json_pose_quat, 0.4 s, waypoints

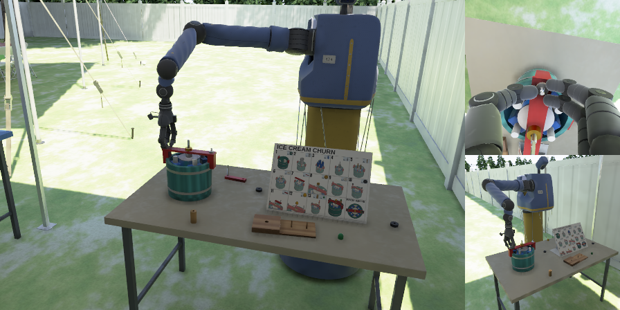R 724 -742 220, -1 0 -100, -100 -7 1, 10, tips 0 -20 159, 15 15 160, -15 12 160. Base. Camera 2317 -8 822, -91 -24 -35, -26 97 1
{"arm": {"position": [0.724, -0.742, 0.220], "rotation": [0.003, 0.733, -0.681, -0.002], "gripper": 0.010, "thumb": [0.000, -0.020, 0.159], "index": [0.015, 0.015, 0.160], "middle": [-0.015, 0.012, 0.160]}, "base": [0.000, 0.000, 0.000]}

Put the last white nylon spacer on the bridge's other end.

{"arm": {"rotation": [0.005, 0.732, -0.681, 0.000], "gripper": 0.015, "thumb": [0.000, -0.023, 0.159], "index": [0.015, 0.018, 0.160], "middle": [-0.015, 0.015, 0.161]}, "base": [0.000, 0.000, 0.001]}
